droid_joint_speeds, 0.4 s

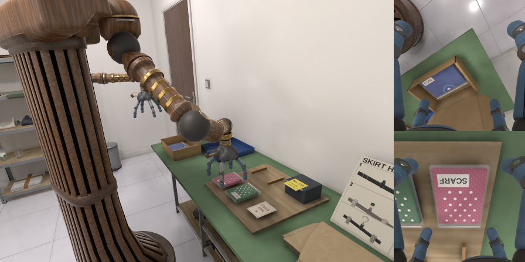R joints 97 54 -120 106 46 -76 5, 446 -461 71, 0 0 -100, 94 33 0, 178, tips 0 -99 179, 99 0 179, 0 99 179, -99 0 179. L joints 69 73 -100 109 71 -87 -61, 606 376 298, 0 0 -100, 22 97 0, 195, tips 0 110 179, 110 0 179, 0 -110 179, -110 0 179. Torso joints 539. Base. Camera -478 -1098 710, 71 63 -32, 64 -76 -8

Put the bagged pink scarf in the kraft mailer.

[-0.02, -0.07, -0.04, -0.15, -0.05, 0.10, -0.04, 0.09, 0.000, 0.000, 0.000, 0.000, 0.000, 0.000, 0.000, 0.000, 0.000, 0.000, 0.000, 0.000, 0.00, 0.00, 0.00, 0.00, 0.00, 0.00, 0.00, 0.00, 0.000, 0.000, 0.000, 0.000, 0.000, 0.000, 0.000, 0.000, 0.000, 0.000, 0.000, 0.000, 0.000, 0.000, 0.000, 0.000]
